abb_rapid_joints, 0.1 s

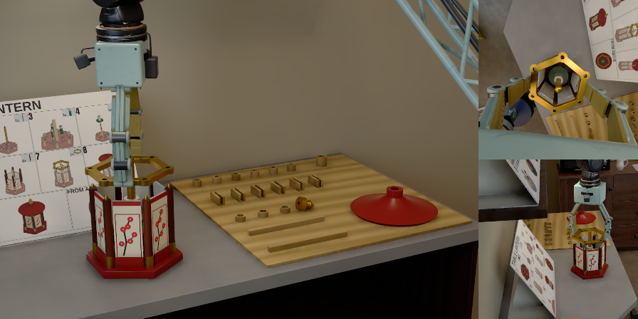R joints -30 37 81 0 62 -34, 782 425 196, 0 0 -100, 90 -44 0, 140. Torso joints 13. Camera -580 852 675, 86 -41 -31, -44 -90 0
MoveAbsJ [-29.6,37.0,80.8,-0.3,62.2,-34.4], vmax, fine, tool0;
g_MoveTo 139.6;
Set_torso [13.2];

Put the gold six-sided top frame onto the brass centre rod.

MoveAbsJ [-29.5,37.2,82.2,-0.1,60.2,-34.6], vmax, fine, tool0;
g_MoveTo 129.9;
